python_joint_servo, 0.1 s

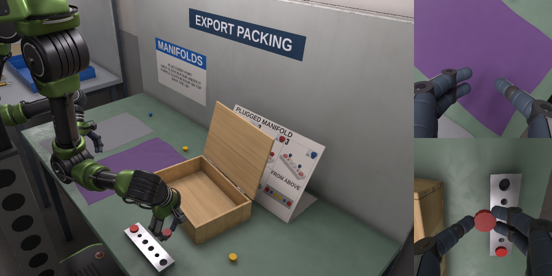R joints 78 -16 126 40 -102 110, 202 -469 100, -1 4 -100, -100 -6 1, 21, tips 0 -19 145, 12 19 146, -12 20 146. L joints -24 -36 137 42 -105 56, 214 59 105, 24 -28 -93, -86 -50 -7, 30, tips 0 24 146, 12 -22 146, -12 -23 147. Torso joints 693. Base. Camera -162 -1053 871, 56 63 -54, 75 -66 1
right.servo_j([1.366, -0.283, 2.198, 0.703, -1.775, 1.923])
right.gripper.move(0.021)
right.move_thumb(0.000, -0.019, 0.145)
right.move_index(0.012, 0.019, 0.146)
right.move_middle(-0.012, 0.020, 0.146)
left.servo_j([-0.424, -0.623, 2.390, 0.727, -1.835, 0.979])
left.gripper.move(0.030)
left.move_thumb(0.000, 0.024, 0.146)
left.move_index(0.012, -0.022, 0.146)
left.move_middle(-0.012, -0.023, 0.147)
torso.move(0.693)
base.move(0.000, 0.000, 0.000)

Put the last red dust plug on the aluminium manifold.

right.servo_j([1.511, -0.268, 2.094, 0.709, -1.736, 1.778])
right.gripper.move(0.007)
right.move_thumb(0.000, -0.008, 0.141)
right.move_index(0.012, 0.011, 0.143)
right.move_middle(-0.012, 0.010, 0.142)
left.servo_j([-0.425, -0.623, 2.390, 0.727, -1.835, 0.980])
left.move_index(0.012, -0.023, 0.146)
left.move_middle(-0.012, -0.023, 0.146)
